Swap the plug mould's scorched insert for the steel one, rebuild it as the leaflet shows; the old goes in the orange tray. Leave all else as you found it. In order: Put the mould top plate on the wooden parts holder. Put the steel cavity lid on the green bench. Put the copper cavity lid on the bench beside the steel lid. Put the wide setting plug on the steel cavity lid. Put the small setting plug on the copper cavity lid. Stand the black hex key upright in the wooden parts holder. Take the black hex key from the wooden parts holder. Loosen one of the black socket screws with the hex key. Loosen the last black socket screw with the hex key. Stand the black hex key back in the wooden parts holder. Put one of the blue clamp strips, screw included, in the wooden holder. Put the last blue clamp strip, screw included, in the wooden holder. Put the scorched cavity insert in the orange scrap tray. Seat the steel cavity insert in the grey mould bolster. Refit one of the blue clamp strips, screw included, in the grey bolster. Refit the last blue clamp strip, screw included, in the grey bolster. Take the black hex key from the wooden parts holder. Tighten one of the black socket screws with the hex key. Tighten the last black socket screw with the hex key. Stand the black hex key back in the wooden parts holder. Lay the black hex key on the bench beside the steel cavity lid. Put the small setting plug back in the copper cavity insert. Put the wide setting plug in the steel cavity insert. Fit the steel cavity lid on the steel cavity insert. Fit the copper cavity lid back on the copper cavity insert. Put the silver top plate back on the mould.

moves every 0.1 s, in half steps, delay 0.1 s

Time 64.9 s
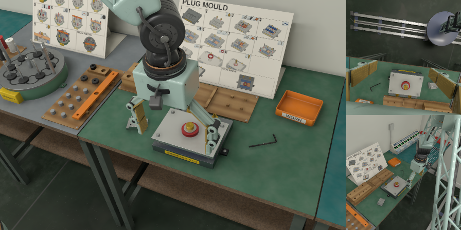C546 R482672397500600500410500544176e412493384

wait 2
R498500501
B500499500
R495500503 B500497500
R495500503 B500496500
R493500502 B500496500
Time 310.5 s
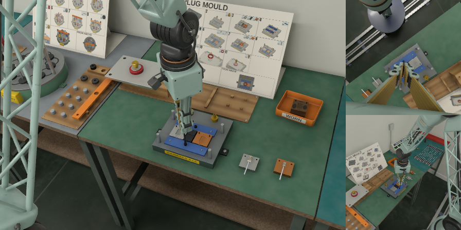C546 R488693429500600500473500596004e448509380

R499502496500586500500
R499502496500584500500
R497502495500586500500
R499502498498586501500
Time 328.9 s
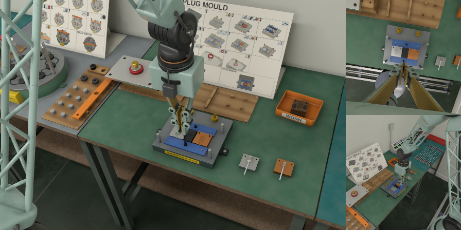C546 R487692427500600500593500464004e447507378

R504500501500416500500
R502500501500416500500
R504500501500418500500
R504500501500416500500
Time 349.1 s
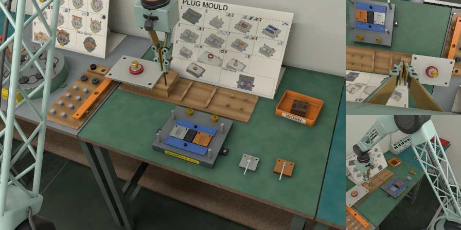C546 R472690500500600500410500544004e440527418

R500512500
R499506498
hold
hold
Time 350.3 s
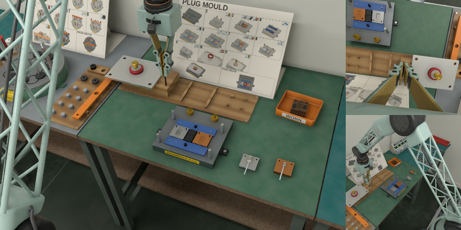C546 R473696501498600495410500545004e442532423

hold
R500500500500500500514
hold
hold
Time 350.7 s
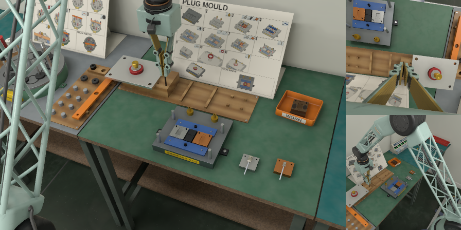C546 R473696501498600496410500545005e442531423

hold
hold
hold
R500486500
R501464504
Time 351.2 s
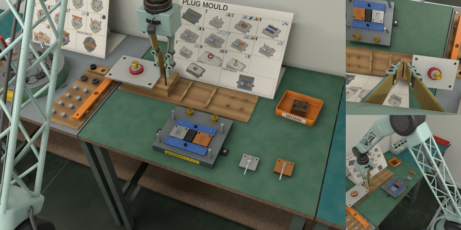C546 R473696501498600496410500545020e442531423

R500450506499504498500
R500454508498512493500
R491470510494526486500
R485482510491538479500
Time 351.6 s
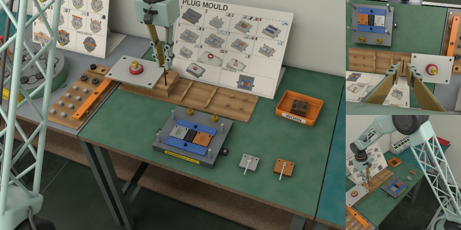C546 R473687502501600495413503550020e440528420

R480494513491546473500
R478498511493548471500
R476500512496548470500
R476502510496548468500
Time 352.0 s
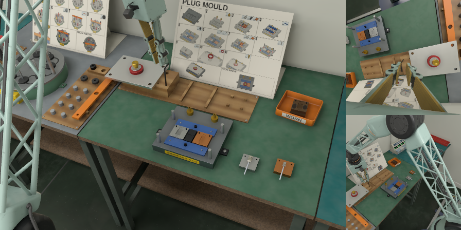C546 R469685504515598488436519574020e432529424

R476506510499550466500
R479512509501550465500
R482518505504550462500
R487522501507550460500
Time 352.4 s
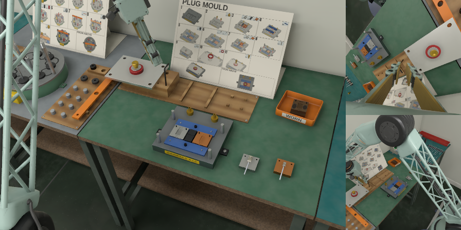C546 R464686506532593479471530591020e422534432

R492528498510550457500
R499530496512550456500
R502530492515550454500
R509528490517548453500
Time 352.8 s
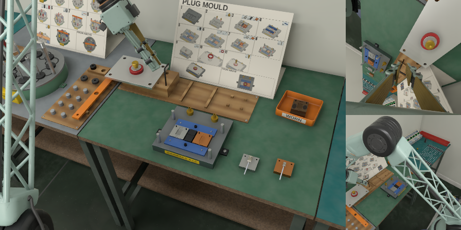C546 R463692506549582471514525596020e414542441

R513528489517542455500
R518528486511528468500
R520526487507514483500
R513514491504504493500
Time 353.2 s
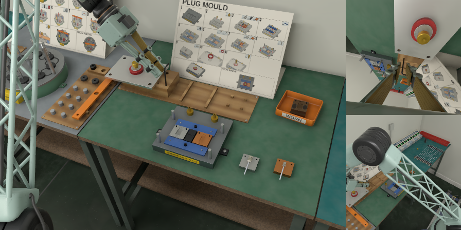C546 R466698503561571464543508590020e410552451

R503504497501500498480
hold
R500500500
hold
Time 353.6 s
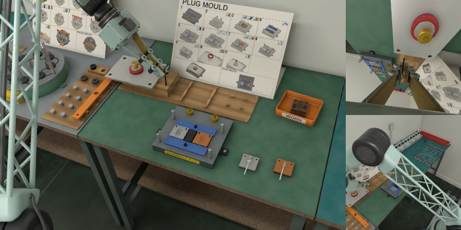C546 R467699503562570464544507590005e410553452

hold
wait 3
R500480500502500501500
R503460497504500501500
R519452482498502508500
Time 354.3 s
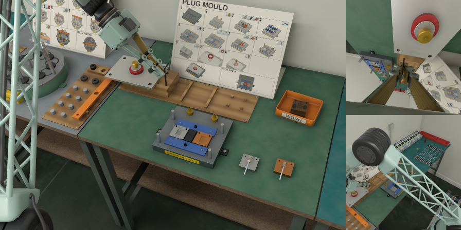C546 R467698503562570465544507590005e410553451

R542466468489504518500
R568486448478506527500
R582496435474506534500
R590504427475506539500
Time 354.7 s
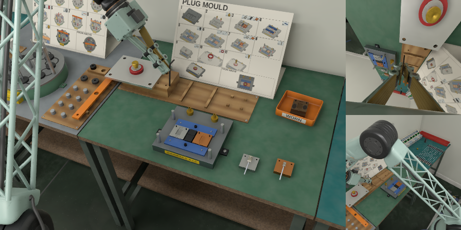C546 R474690497553574459544517588005e418547445

R590504427479508540500
R590504427483506541500
R588504429486506542500
R588504427492504543500
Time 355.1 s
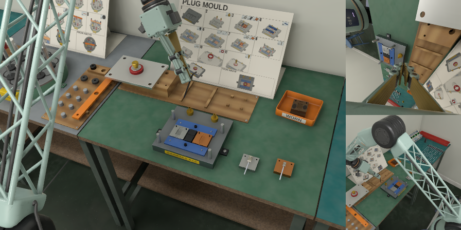C546 R493691482529579446539542582005e440548441

R590504429496504545500
R590502429500504546500
R590504429504504547500
R588504429510504546500
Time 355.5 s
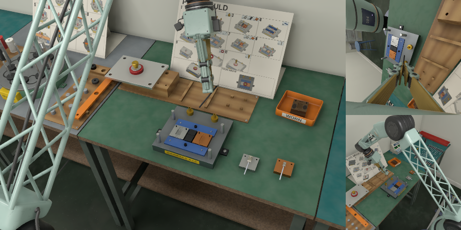C546 R511692467501582443525555580005e464551433

R588504429515502544500
R588504429522502541500
R588506429524500540500
R588506429529500539500
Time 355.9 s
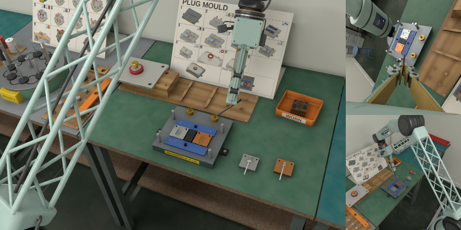C546 R529693453473583452509552585005e488555420

R587510431531500538500
R584526434536498537500
R579544439538498535500
R561572452538496535500
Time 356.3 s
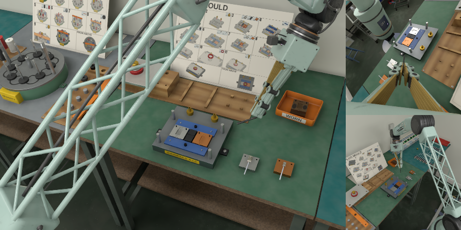C546 R547695439450581471497532595005e510562404

R540588467539494533500
R519584484530492525500
R505562495521494516500
R498532501511496507500
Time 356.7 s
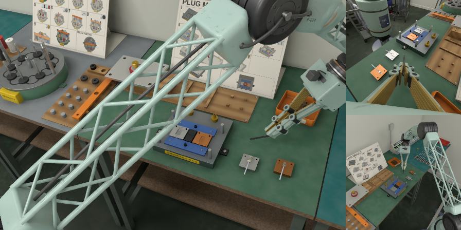C546 R557711431432572489488505599005e530581394

hold
hold
hold
R499512502499500498500
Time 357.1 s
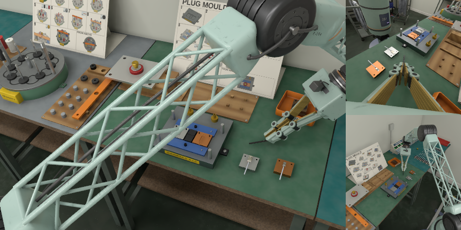C546 R557715431430570491486500599005e532585394

R501524502
R501522502
R500508500500500500510
hold
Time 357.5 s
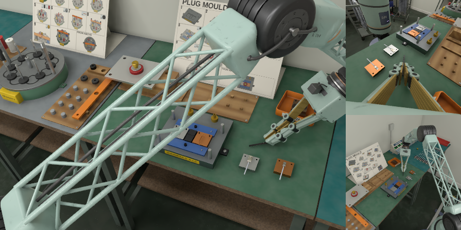C546 R557718431430571490486500599005e533587395

hold
hold
hold
hold
R501482496505494495500
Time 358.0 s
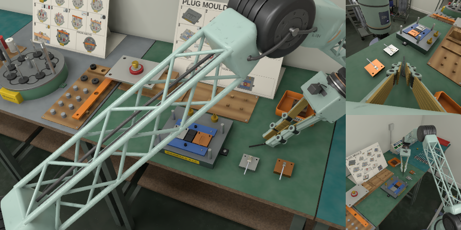C546 R556718431430571490486500599016e532587395

R501464488513486489500
R499456466520474479500
R498468446527464470500
R496474432530454465500
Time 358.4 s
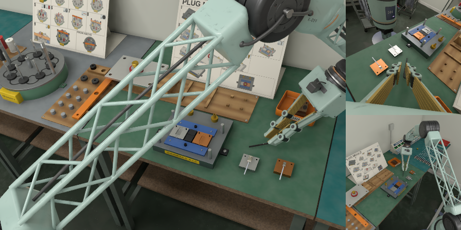C546 R556712427439578490474492596016e528576392

R498480425529448462503
R498484423523446461500
R499482419519442460500
R497484420515440461500
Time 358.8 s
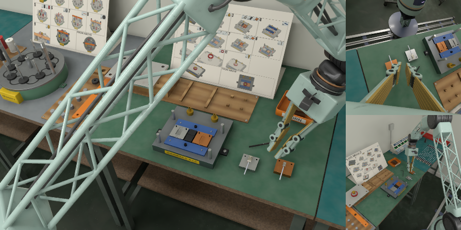C546 R556709411464593491439484578019e513551382

R496492422511442461500
R497506441505452468500
R499518465500466477500
R501522488497482487500
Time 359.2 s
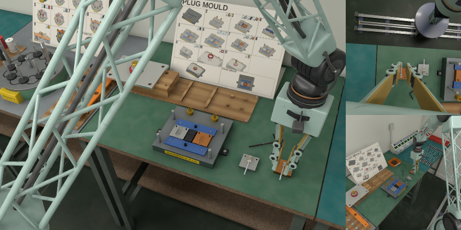C546 R555708397491599491413496549019e498532373

hold
hold
hold
R500502500
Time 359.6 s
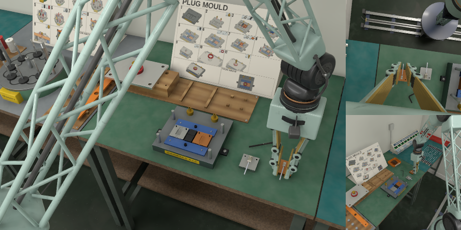C546 R555710397495599489410500544019e497531373

hold
hold
hold
R500514500500498500497
R499526498500498500493
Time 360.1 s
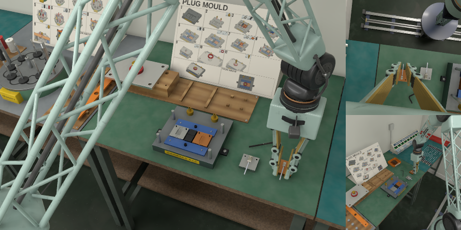C546 R555710397495599489410500544019e497532373

R499532498
R498526499
R500516500
R500508500
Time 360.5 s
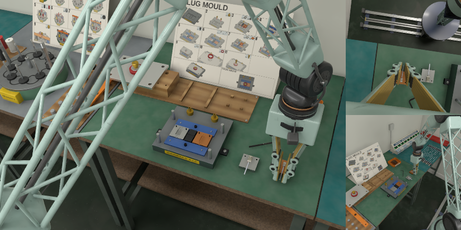C546 R555716396495599489410500544012e500534375

hold
R500500500500500500488
hold
hold
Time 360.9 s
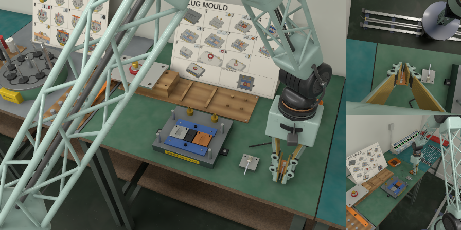C546 R555717396495599489410500544012e500535375

hold
hold
hold
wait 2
R498474501
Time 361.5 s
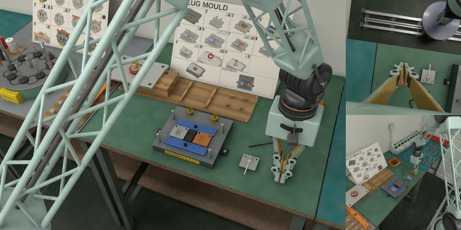C546 R555717396495599489410500544002e500535375

R493448504
R474422513498498501500
R452420524
R426434536
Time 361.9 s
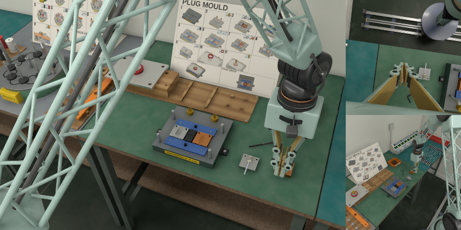C546 R553708397495599489410501543002e494529373

R407458543497500503500
R398484547496500505500
R396496548496498505500
R395502550498498506500
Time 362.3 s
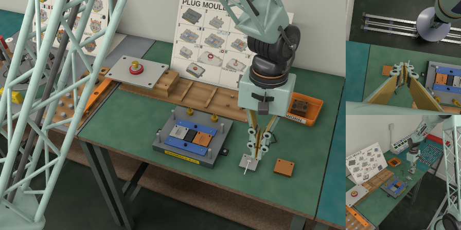C546 R536698406496599486410502543002e479521376

R395502550498500506500
R395502550498500506500
R398506549498500506500
R401520545498500506500
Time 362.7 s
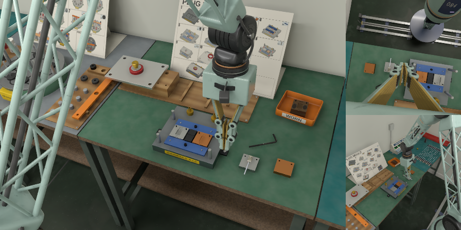C546 R515698416495599484409503541002e468518384

R414534541
R445548526500500506500
R474548512
R493534502
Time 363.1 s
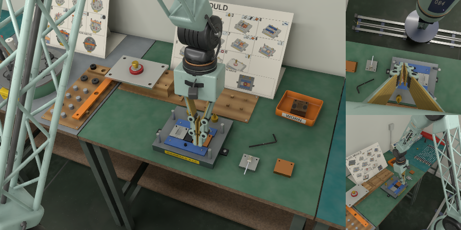C546 R498703424495598482409503541002e462519393

hold
R500500500
hold
hold
